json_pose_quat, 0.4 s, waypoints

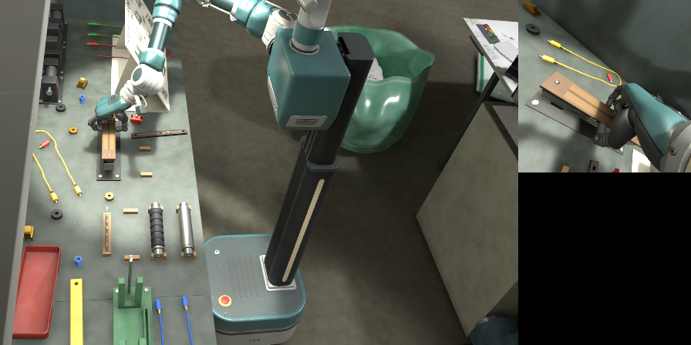R 544 -114 71, 0 -1 -100, 100 -2 0, 21, tips 17 22 106, 17 71 108, 6 45 65, -10 42 57, -22 41 52. Base. Camera 574 1259 1389, -25 -65 -72, -97 18 18
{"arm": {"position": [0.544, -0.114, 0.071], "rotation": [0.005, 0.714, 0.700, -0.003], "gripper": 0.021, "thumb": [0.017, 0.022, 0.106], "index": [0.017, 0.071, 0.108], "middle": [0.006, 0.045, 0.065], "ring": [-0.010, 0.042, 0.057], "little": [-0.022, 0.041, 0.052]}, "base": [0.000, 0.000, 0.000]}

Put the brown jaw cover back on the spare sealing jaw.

{"arm": {"position": [0.544, -0.114, 0.064], "gripper": 0.006, "thumb": [0.016, 0.025, 0.105], "index": [0.017, 0.068, 0.107], "middle": [0.006, 0.044, 0.065], "ring": [-0.010, 0.042, 0.058], "little": [-0.021, 0.041, 0.052]}}
